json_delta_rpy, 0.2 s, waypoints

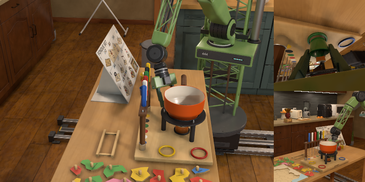R 898 -57 60, 37 42 -83, -75 67 0, 56. Base. Camera 2196 350 885, -80 -35 -49, -40 92 0

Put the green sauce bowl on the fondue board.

{"arm": {"position": {"x": -0.5, "y": -0.8, "z": -9.0}, "rotation": {"roll": -0.2, "pitch": 0.1, "yaw": 0.0}, "grip": 0.45}, "base": {"forward": 0.0, "left": -0.1, "turn_left": 0.0}}
